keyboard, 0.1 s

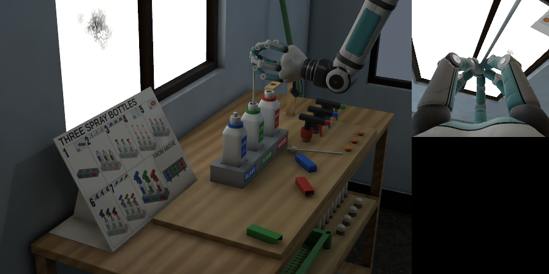R 143 533 1812, -87 -10 49, -36 -54 -76, 17, tips 0 -19 145, 16 -4 144, 8 11 143, -9 14 145, -19 -6 146. Base. Camera 882, 0 40 92, 100 -1 0

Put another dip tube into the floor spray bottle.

> f17 s1 l1 x15
